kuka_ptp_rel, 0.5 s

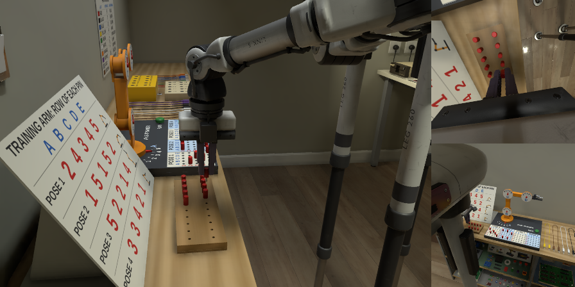R joints -86 107 102 137 87 68 42, 549 113 89, 1 -1 -100, -100 0 -1, 10. Torso joints 659. Camera 610 815 430, -11 -92 -37, -99 11 1

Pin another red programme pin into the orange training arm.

PTP_REL {A1 18.65, A2 -0.98, A3 -1.32, A4 4.56, A5 1.60, A6 1.35, A7 -23.86}
GRIP(0.0)
